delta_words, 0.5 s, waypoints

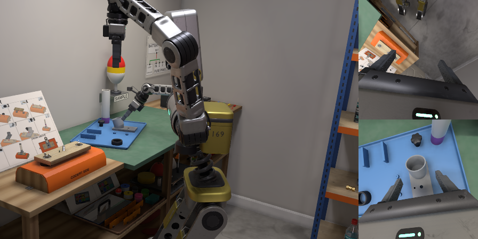R -260 609 2113, -58 81 7, 13 0 99, 86. L -192 181 1270, 0 100 0, 10 0 -100, 110. Base. Camera 696, 2 28 96, 100 -7 0

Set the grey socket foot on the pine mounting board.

R left 6 down 63 near 2 tipaway 0 L right 0 B500500500
